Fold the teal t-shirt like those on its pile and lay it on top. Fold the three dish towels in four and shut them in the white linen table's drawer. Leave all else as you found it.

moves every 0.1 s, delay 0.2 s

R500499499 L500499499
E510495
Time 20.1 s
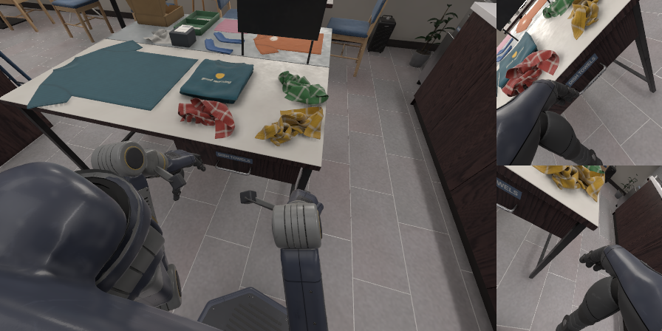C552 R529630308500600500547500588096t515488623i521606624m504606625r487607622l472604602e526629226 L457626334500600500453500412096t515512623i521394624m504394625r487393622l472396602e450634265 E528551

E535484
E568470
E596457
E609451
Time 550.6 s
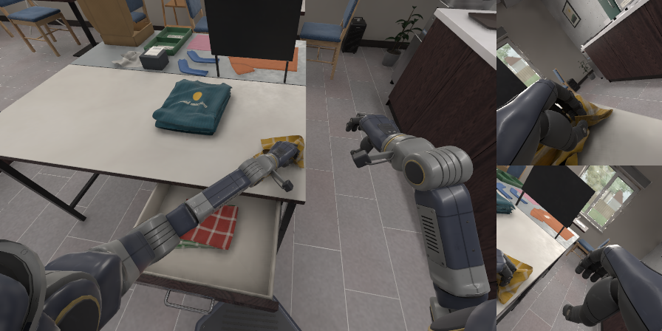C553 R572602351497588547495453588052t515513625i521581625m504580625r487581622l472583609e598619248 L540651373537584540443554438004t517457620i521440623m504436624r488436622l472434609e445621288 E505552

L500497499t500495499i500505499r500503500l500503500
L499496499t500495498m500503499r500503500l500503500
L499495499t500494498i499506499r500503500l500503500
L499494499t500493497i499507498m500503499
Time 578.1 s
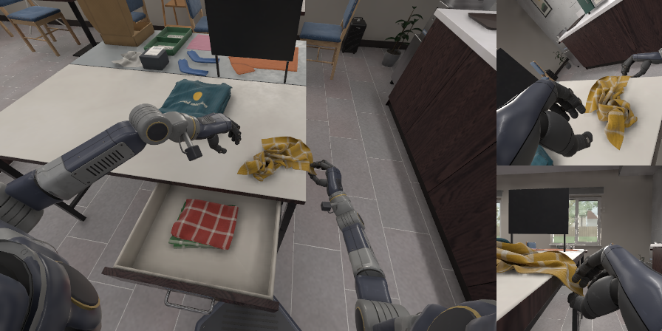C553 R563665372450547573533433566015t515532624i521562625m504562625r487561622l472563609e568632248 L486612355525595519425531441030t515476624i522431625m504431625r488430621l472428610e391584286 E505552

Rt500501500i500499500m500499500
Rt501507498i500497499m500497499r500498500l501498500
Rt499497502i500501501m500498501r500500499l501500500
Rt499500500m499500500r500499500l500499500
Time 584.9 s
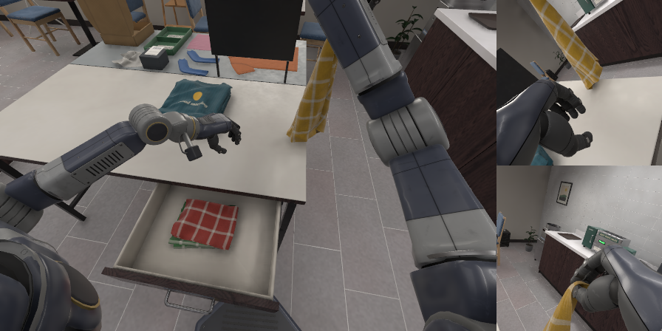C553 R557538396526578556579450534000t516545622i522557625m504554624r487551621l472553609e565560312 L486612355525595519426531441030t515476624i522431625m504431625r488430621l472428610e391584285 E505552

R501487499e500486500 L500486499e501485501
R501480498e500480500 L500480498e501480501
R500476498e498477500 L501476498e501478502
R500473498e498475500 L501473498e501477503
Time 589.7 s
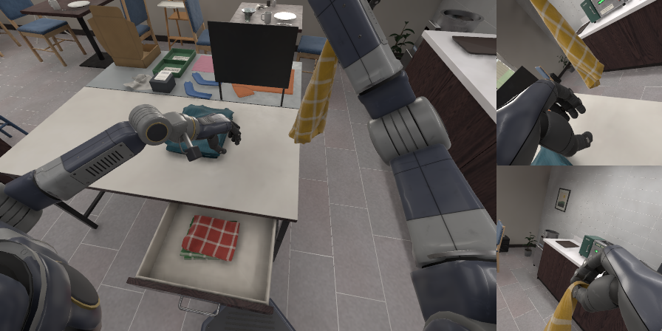C553 R557538396526578556579450534000t516545622i522557625m504554624r487551621l472553609e565560311 L486612355525595519426531441030t515476624i522431625m504431625r488430621l472428610e390584285 E505552

B500506499
B499515498
B499525497
B499534496
B499541494
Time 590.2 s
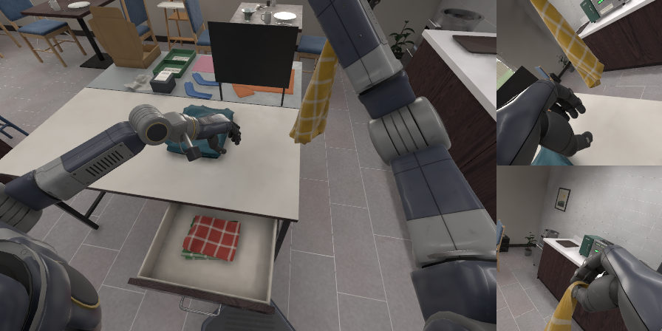C553 R557538396525579557579450534000t516545622i522557625m504554624r487551621l472553609e563560311 L485612355525595519425531441030t515476624i522431625m504431625r488430621l472428610e388584285 E505552

B498548493
B498553493
B498556493
B498558492
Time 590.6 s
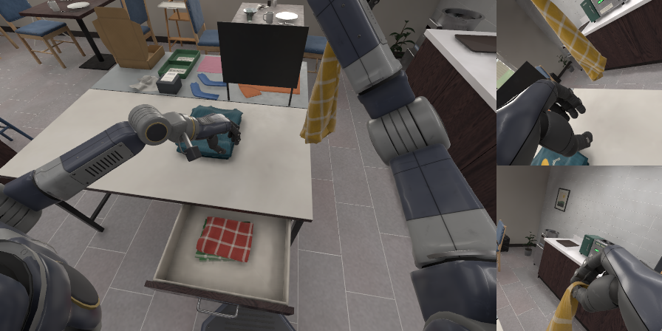C553 R557538396526578557579450534000t516545622i522557625m504554624r487551621l472553609e565560311 L485612355525595519426531441030t515476624i522431625m504431625r488430621l472428610e390584285 E505552

B498560492
B498560492
B498558493
B498554493
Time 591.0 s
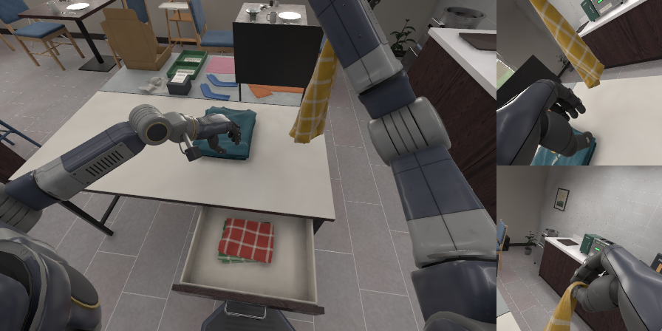C553 R557538396526578557579450534000t516545622i522557625m504554624r487551621l472553609e565560312 L486612355525595519425531441030t515476624i522431625m504431625r488430621l472428610e390584285 E505552

B498549493
B498543494
B499535495
B499527496
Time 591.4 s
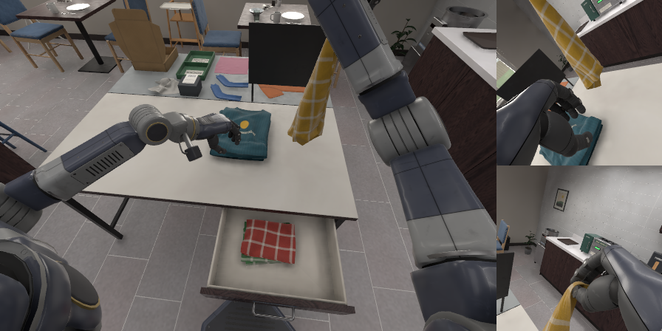C553 R557538396526578556579449534000t516545622i522557625m504554624r487551621l472553609e566560311 L486612355525595519426532441030t515476624i522431625m504431625r488430621l472428610e392584285 E505552

B499518498
R504500498500500501500 B499509499
B500505499
B500511498
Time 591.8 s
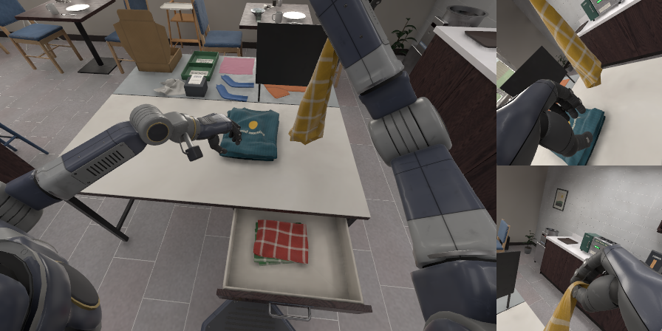C553 R558538396526578556579449534000t516545622i522557625m504554624r487551621l472553609e567560311 L486612355525595519426532441030t515476624i522431625m504431625r488430621l472428610e392584285 E505552

B500521496
L495500499500499500500 B500532494
B500541493
L493500500 B500548492
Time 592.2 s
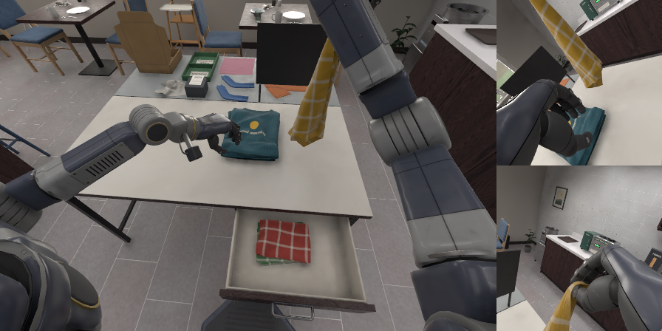C553 R557539396525579556580451534000t516545622i522557625m504554624r487551621l472553609e562560312 L485612355524595519425531441030t515476624i522431625m504431625r488430621l472428610e387584286 E505552

B500553490
B500556489
B500557489
B501556490
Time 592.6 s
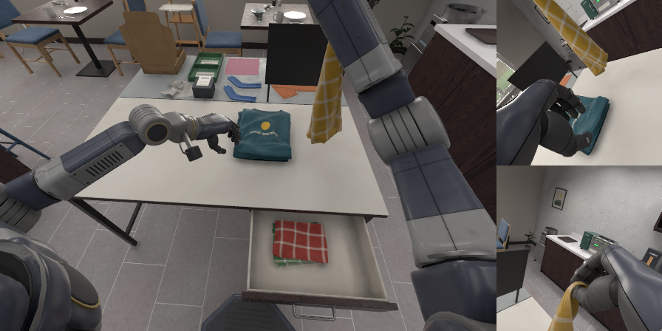C553 R557538396525579557579450534000t516545622i522557625m504554624r487551621l472553609e565560312 L486612355525595519426531440030t515476624i522431625m504431625r488430621l472428610e391584285 E505552

B501554490
B500549491
B500543492
B500535494
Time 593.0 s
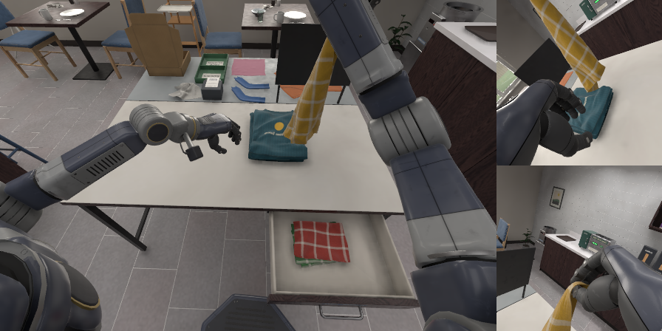C553 R557538396525579556580450534000t516545622i522557625m504554624r487551621l472553609e565560312 L486612355525595519426531441030t515476624i522431625m504431625r488430621l472428610e391584285 E505552

B500525495
L504499498 B500514497
B500506499
B504505501
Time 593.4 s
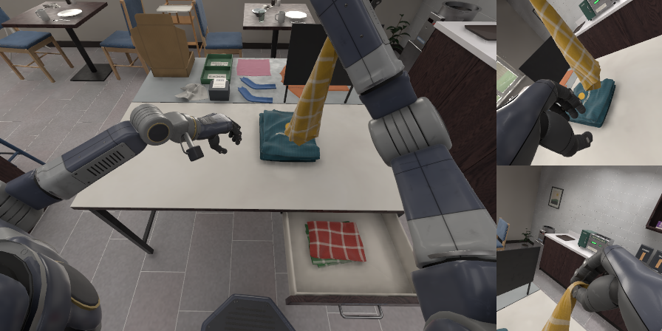C553 R558538396526579556579450534000t516545622i522557625m504554624r487551621l472553609e567560311 L487612355525595519426531441030t515476624i522431625m504431625r488430621l472428610e393584285 E505552

B510511503
B517520504
B523529505
B529536506
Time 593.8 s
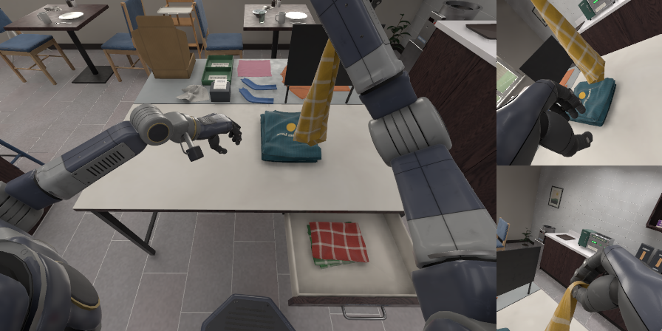C553 R557538396525579557580450534000t516545622i522557625m504554624r487551621l472553609e563560313 L485612355524595520426531441030t515476624i522431625m504431625r488430621l472428610e389584287 E505552

B533541507
B537545508
B539548509
B541550509
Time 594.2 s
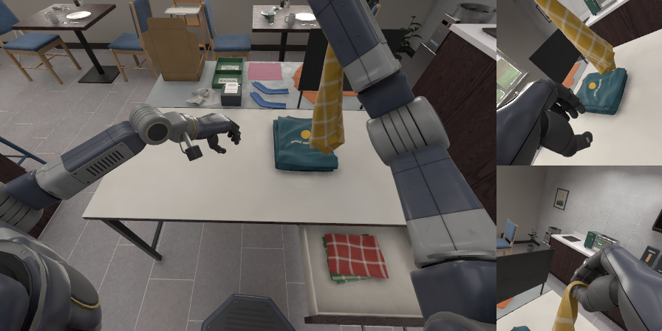C553 R557538397525579556579450534000t516545622i522557625m504554624r487551621l472553609e565560312 L485612355524595519426531440030t515476624i522431625m504431625r488430621l472428610e391584285 E505552

B541551509
B541551509
B540550509
B539547508
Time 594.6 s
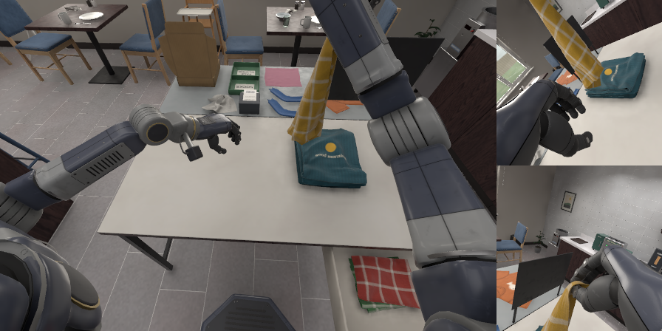C553 R557538396525579556580450534000t516545622i522557625m504554624r487551621l472553609e565560312 L485612355524595519426531441030t515476624i522431625m504431625r488430621l472428610e390584285 E505552

B535543508
B531538507
R504499496 B526532506
B521525504
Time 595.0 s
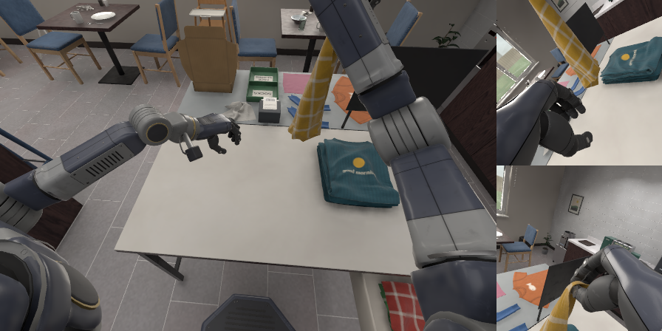C553 R557538396525579556579450534000t516545622i522557625m504554624r487551621l472553609e566560311 L486612354525595519426531441030t515476624i522431625m504431625r488430621l472428610e391584284 E505552

B515518503
B508510502
hold
hold
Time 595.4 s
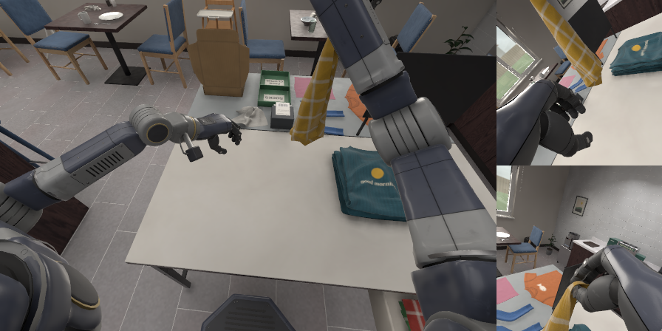C553 R558538395525579556580450534000t516545622i522557625m504554624r487551621l472553609e567560310 L486612354525595519426531441030t515476624i522431625m504431625r488430621l472428610e392584284 E505552

hold
hold
hold
L499500501
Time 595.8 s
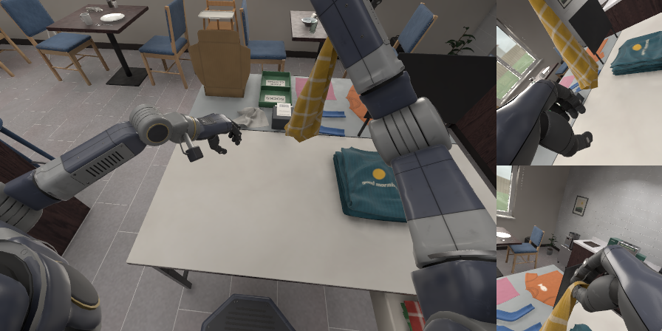C553 R558538396525579557580450534000t516545622i522557625m504554624r487551621l472553609e565560312 L486612354524595519426531441030t515476624i522431625m504431625r488430621l472428610e390584286 E505552

R500499499
hold
hold
hold
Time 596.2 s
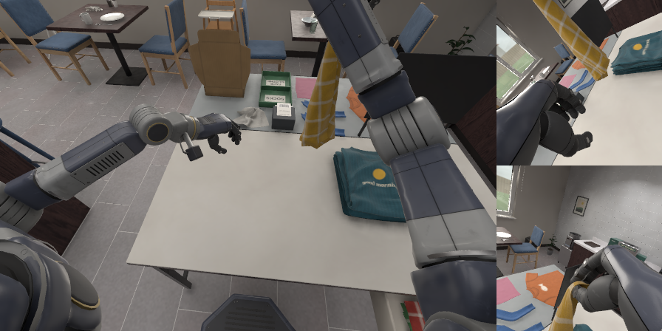C553 R557538396525579556580450534000t516545622i522557625m504554624r487551621l472553609e565560311 L486612355525595519426531441030t515476624i522431625m504431625r488430621l472428610e391584285 E505552

hold
L500500499
hold
hold
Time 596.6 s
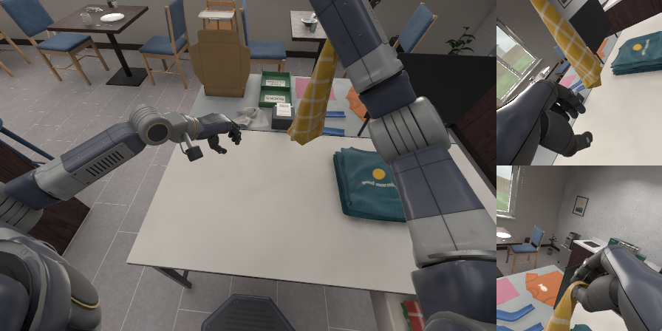C553 R557538396525579556580450534000t516545622i522557625m504554624r487551621l472553609e565560312 L486612355524595519426531441030t515476624i522431625m504431625r488430621l472428610e390584285 E505552

hold
hold
hold
hold
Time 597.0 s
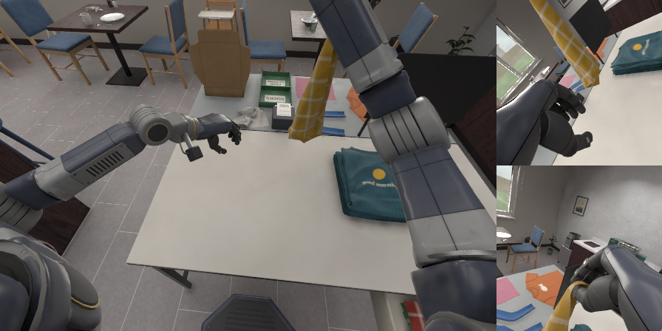C553 R557538396525579556580450534000t516545622i522557625m504554624r487551621l472553609e565560311 L486612354524595519426531441030t515476624i522431625m504431625r488430621l472428610e391584285 E505552

hold
hold
hold
hold
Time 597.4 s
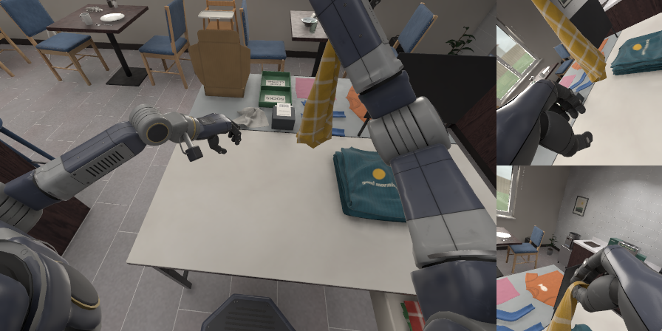C553 R557538396525579556580450534000t516545622i522557625m504554624r487551621l472553609e565560311 L486612355524595519426531441030t515476624i522431625m504431625r488430621l472428610e391584285 E505552

hold
hold
hold
hold
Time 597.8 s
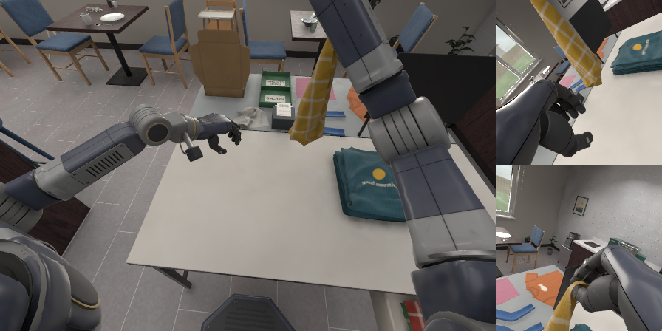C553 R557538396525579556580450534000t516545622i522557625m504554624r487551621l472553609e565560311 L486612355524595519426531441030t515476624i522431625m504431625r488430621l472428610e391584285 E505552

hold
hold
hold
hold
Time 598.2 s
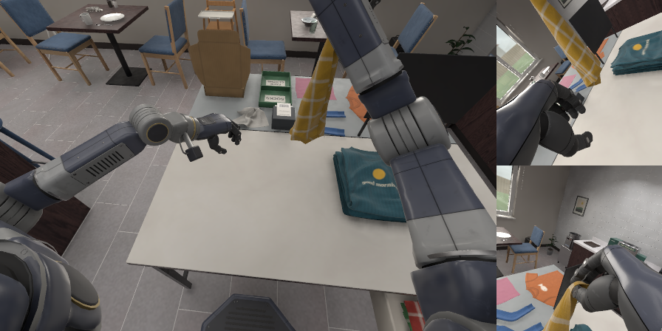C553 R557538396525579556580450534000t516545622i522557625m504554624r487551621l472553609e565560311 L486612355524595519426531441030t515476624i522431625m504431625r488430621l472428610e391584285 E505552

hold
hold
hold
hold
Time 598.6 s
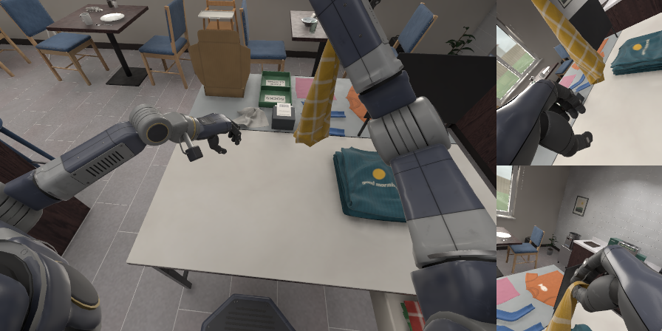C553 R557538396525579556580450534000t516545622i522557625m504554624r487551621l472553609e565560311 L486612355524595519426531441030t515476624i522431625m504431625r488430621l472428610e391584285 E505552

hold
hold
hold
hold
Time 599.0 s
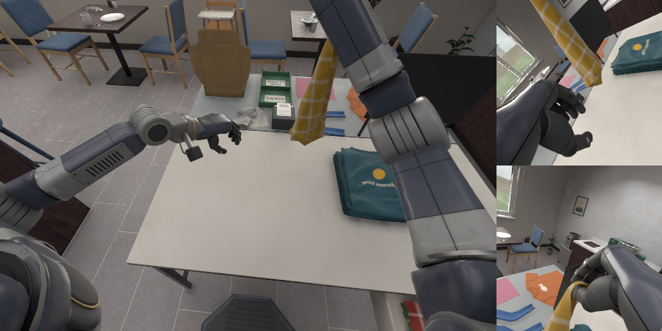C553 R557538396525579556580450534000t516545622i522557625m504554624r487551621l472553609e565560311 L486612355524595519426531441030t515476624i522431625m504431625r488430621l472428610e391584285 E505552

hold
hold
hold
hold
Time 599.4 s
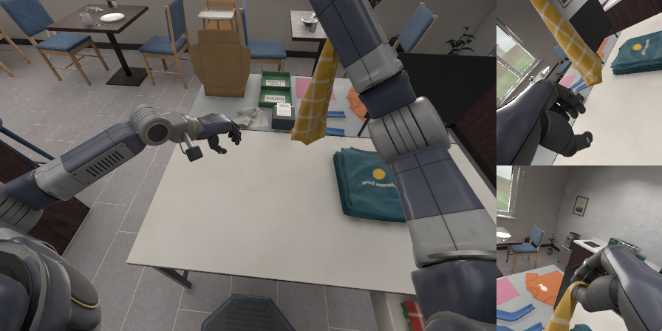C553 R557538396525579556580450534000t516545622i522557625m504554624r487551621l472553609e565560311 L486612355524595519426531441030t515476624i522431625m504431625r488430621l472428610e391584285 E505552

hold
hold
hold
hold
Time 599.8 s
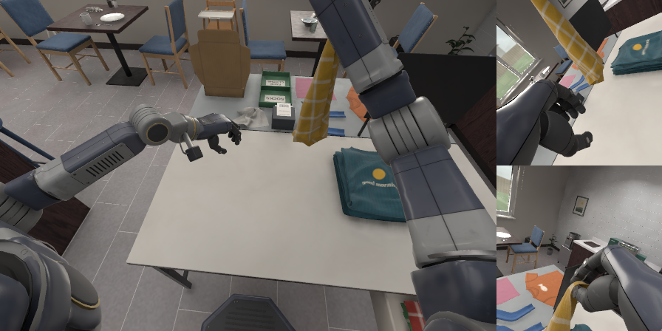C553 R557538396525579556580450534000t516545622i522557625m504554624r487551621l472553609e565560311 L486612355524595519426531441030t515476624i522431625m504431625r488430621l472428610e391584285 E505552

hold
hold
hold
hold
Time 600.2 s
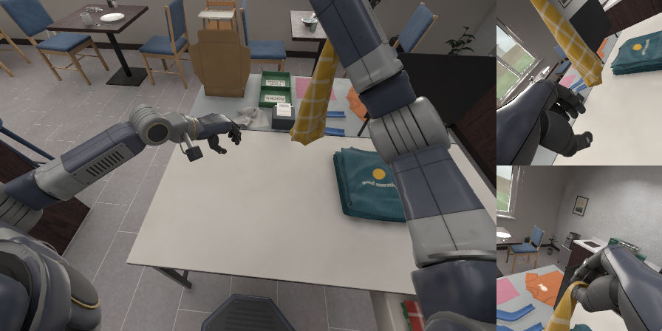C553 R557538396525579556580450534000t516545622i522557625m504554624r487551621l472553609e565560311 L486612355524595519426531441030t515476624i522431625m504431625r488430621l472428610e391584285 E505552

hold
hold
hold
hold
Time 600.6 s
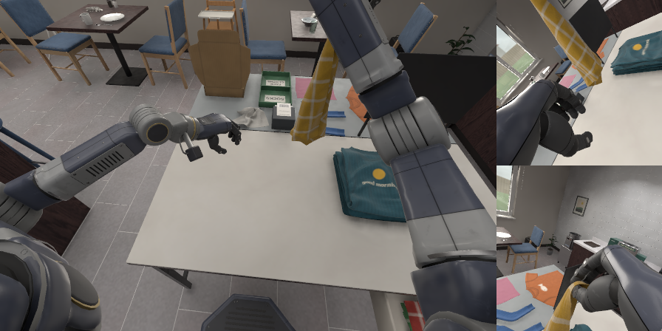C553 R557538396525579556580450534000t516545622i522557625m504554624r487551621l472553609e565560311 L486612355524595519426531441030t515476624i522431625m504431625r488430621l472428610e391584285 E505552

hold
hold
hold
hold
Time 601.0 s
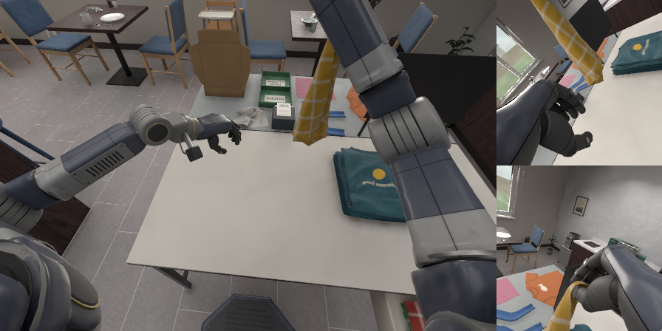C553 R557538396525579556580450534000t516545622i522557625m504554624r487551621l472553609e565560311 L486612355524595519426531441030t515476624i522431625m504431625r488430621l472428610e391584285 E505552

hold
hold
hold
hold
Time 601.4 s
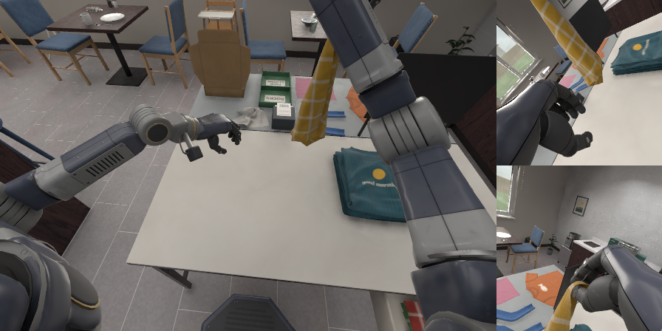C553 R557538396525579556580450534000t516545622i522557625m504554624r487551621l472553609e565560311 L486612355524595519426531441030t515476624i522431625m504431625r488430621l472428610e391584285 E505552

hold
hold
hold
hold
hold
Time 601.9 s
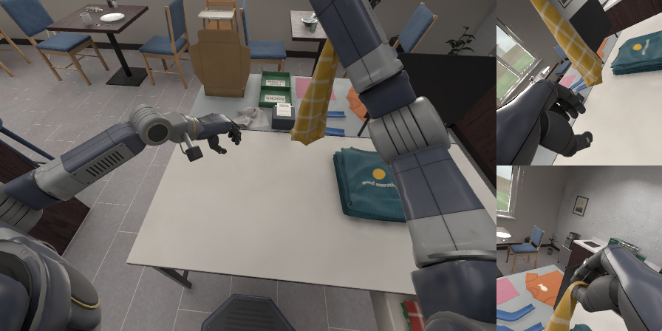C553 R557538396525579556580450534000t516545622i522557625m504554624r487551621l472553609e565560311 L486612355524595519426531441030t515476624i522431625m504431625r488430621l472428610e391584285 E505552

hold
hold
hold
hold
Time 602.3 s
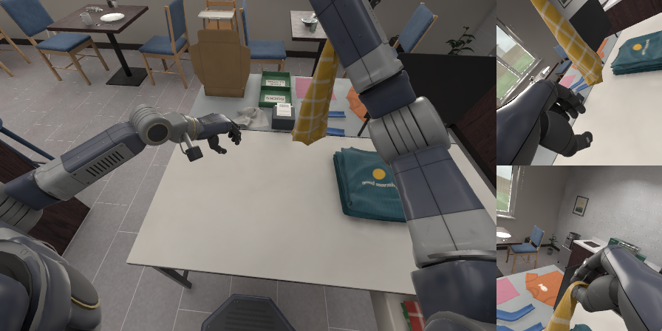C553 R557538396525579556580450534000t516545622i522557625m504554624r487551621l472553609e565560311 L486612355524595519426531441030t515476624i522431625m504431625r488430621l472428610e391584285 E505552

hold
hold
hold
hold
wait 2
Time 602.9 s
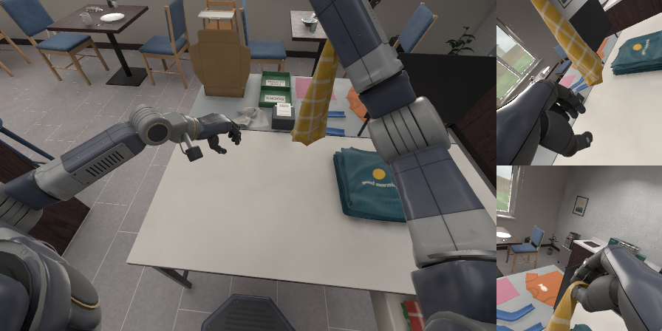C553 R557538396525579556580450534000t516545622i522557625m504554624r487551621l472553609e565560311 L486612355524595519426531441030t515476624i522431625m504431625r488430621l472428610e391584285 E505552

hold
R500500498499499498500
R499500497498499495500
R497500497498498492500
R495499497497497490500
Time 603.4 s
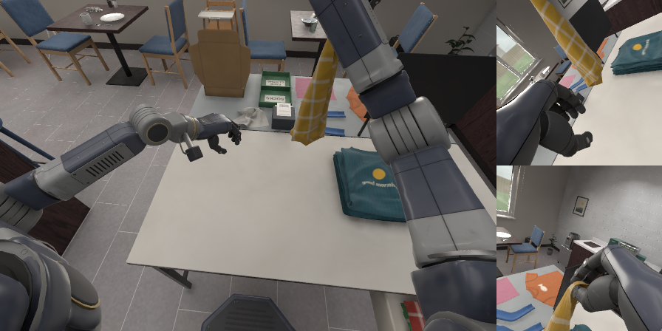C553 R557538396525579556579450534000t516545622i522557625m504554624r487551621l472553609e565560311 L486612355524595519426531441030t515476624i522431625m504431625r488430621l472428610e391584285 E505552

R496499497496496489500
R495499497496496488500
R496500497497497488500
R496500497497497489500
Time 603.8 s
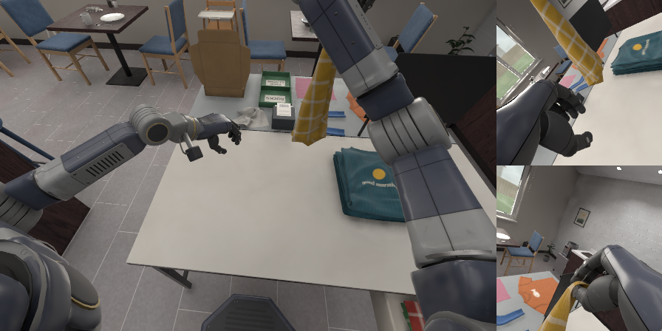C553 R556538395535577554569440541000t516545622i522557625m504554624r487551621l472553609e566560311 L486612355524595519426531441030t515476624i522431625m504431625r488430621l472428610e391584285 E505552

R496500497496496489500
R495500496496496489500
R495500496496497489500
R496500497496497489500
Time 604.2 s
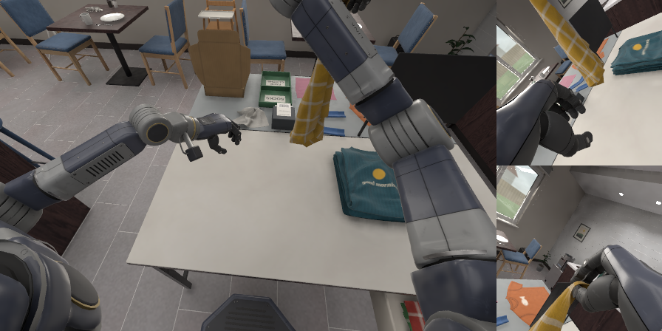C553 R554538395545573552555432548000t516545622i522557625m504554624r487551621l472553609e567561311 L486612355524595519426531441030t515476624i522431625m504431625r488430621l472428610e391584285 E505552

R496500497497497489500
R496500496497496489500
R496500497496496489500e505499499
R497501497496497489500e505497499
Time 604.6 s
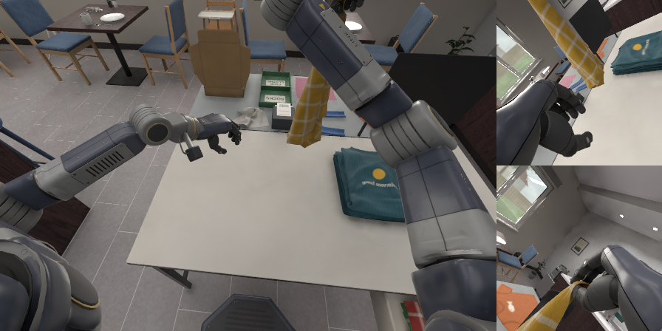C553 R552538394555567550540426554000t516545622i522557625m504554624r487551621l472553609e568561311 L486612355524595519426531441030t515476624i522431625m504431625r488430621l472428610e391584285 E505552

R496500496496497489500
R496500496496496489500
R496501497497496489500
R496501497497497489500
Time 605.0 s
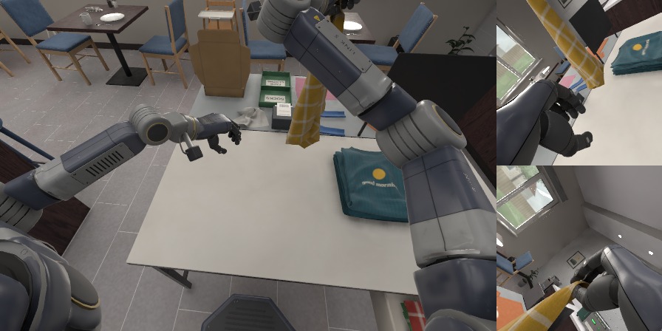C553 R550539393564559549524424560000t516545622i522557625m504554624r487551621l472553609e570561310 L486612355524595519426531441030t515476624i522431625m504431625r488430621l472428610e390584285 E505552

R496500497496497489500
R496500497496497489500
R496500496496496489500
R497500496496496489500
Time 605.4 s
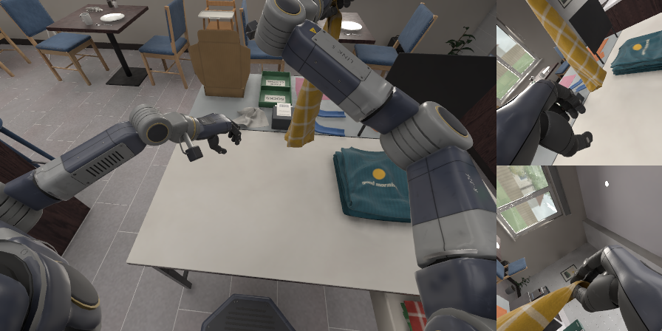C553 R548539392570550550508425565000t516545622i522557625m504554624r487551621l472553609e572561310 L486612355524595519426531441030t515476624i522431625m504431625r488430621l472428610e391584285 E505552

R497501496497497489500
R496501496497497489500
R496500497496497489500e507494498
R497500497496497489500e506494498
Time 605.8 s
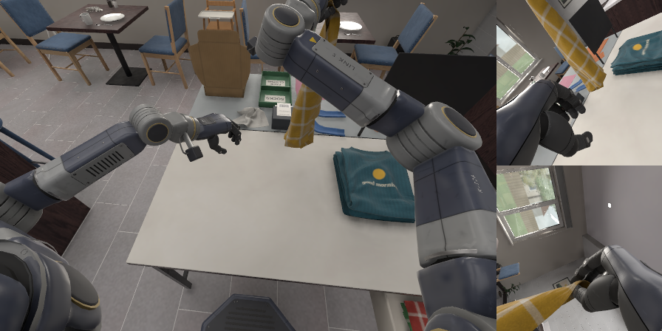C553 R546539391576540551491428569000t516545622i522557625m504554624r487551621l472553609e575561309 L486612355524595519426531441030t515476624i522431625m504431625r488430621l472428610e391584285 E505552

R497500496496496489500
R496500496496496489500
R497501496496497489500
R496501497497497489500
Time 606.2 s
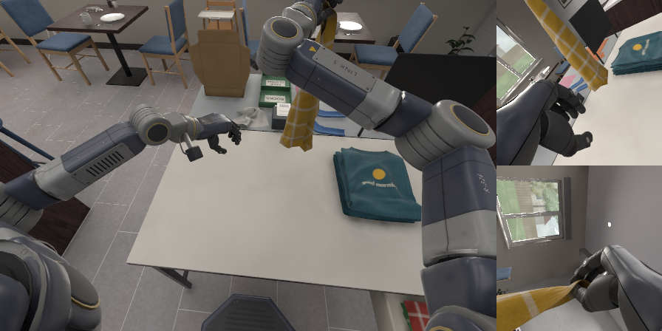C553 R544539391579530553476436573000t516546622i522557625m504554624r487551621l472553609e578559308 L486612355524595519426531441030t515476624i522431625m504431625r488430621l472428610e391584285 E505552

R496500497497496489500
R497500496496496489500
R498500496496497489500
R497501496496497490500
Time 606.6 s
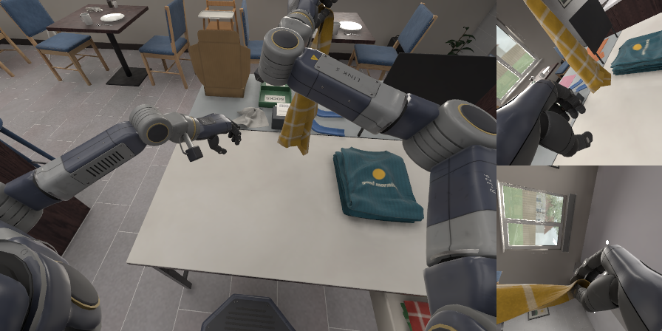C553 R542539390581519556461445574000t516546622i522557625m504554624r487551621l472553609e580558307 L486612355524595519426531441030t515476624i522431625m504431625r488430621l472428610e391584285 E505552

R498500497497497492500
R499500497498498494500
R499500498
R500499499500500499500e500497500
